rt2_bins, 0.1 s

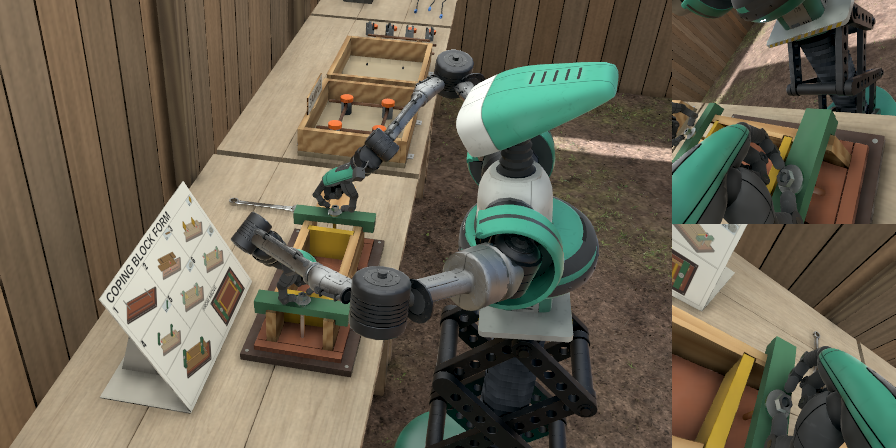R 437 -169 135, -1 -1 -100, 98 -18 -1, 15, tips 18 26 106, 18 68 108, 7 44 64, -10 41 57, -22 41 52. L 442 175 136, 0 1 -100, 66 75 1, 15, tips 17 -25 106, 18 -66 109, 6 -44 65, -10 -42 57, -22 -41 52. Base. Camera 156 1352 1148, 15 -81 -56, -98 -20 3

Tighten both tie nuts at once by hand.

0 128 128 127 127 127 164 211 128 128 128 128 128 128 128 128 129 128 128 127 128 128 127 128 129 128 126 128 164 211 128 126 128 128 130 128 128 128 130 128 128 127 129 130 129 128 128 128
